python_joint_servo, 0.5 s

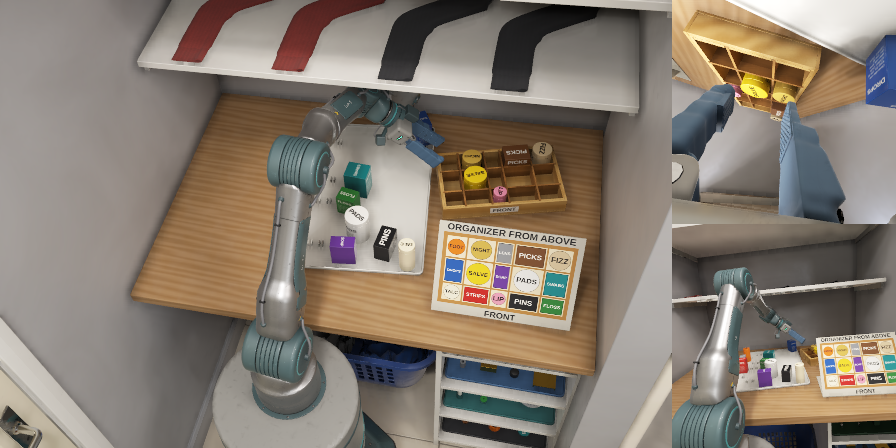R joints 2 31 87 -56 60 102, 672 -206 121, 19 -72 -66, 97 25 0, 59. Torso joints 12. Base. Camera -626 -467 1526, 56 25 -79, 29 -95 -9
arm.servo_j([0.044, 0.538, 1.513, -0.974, 1.043, 1.776])
arm.gripper.move(0.059)
torso.move(0.012)
base.move(0.000, 0.000, 0.000)

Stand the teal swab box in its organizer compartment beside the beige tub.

arm.servo_j([-0.204, 0.518, 1.530, -0.869, 1.375, 2.034])
